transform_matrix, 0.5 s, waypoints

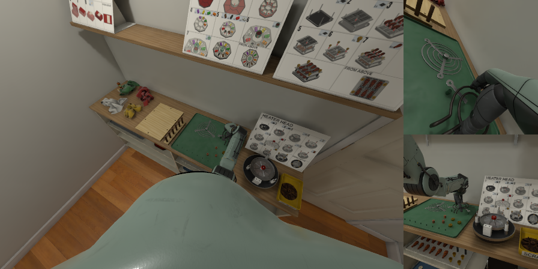R 681 -280 908, 6 -12 -99, 99 10 5, 108, tips 20 -9 149, 27 117 151, 5 119 150, -16 117 146. Base. Camera 101 -7 1807, 56 -5 -83, -10 -100 0
matrix: -0.097 0.994 0.059 0.681 0.987 0.104 -0.120 -0.280 -0.125 0.047 -0.991 0.908; gripper: 0.108; thumb: 0.020 -0.009 0.149; index: 0.027 0.117 0.151; middle: 0.005 0.119 0.150; ring: -0.016 0.117 0.146
base: 0.000 0.000 0.000

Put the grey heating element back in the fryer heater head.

matrix: -0.097 0.994 0.058 0.681 0.987 0.103 -0.119 -0.280 -0.124 0.046 -0.991 0.922; gripper: 0.093; thumb: 0.020 0.017 0.153; index: 0.027 0.103 0.153; middle: 0.005 0.109 0.151; ring: -0.016 0.113 0.146
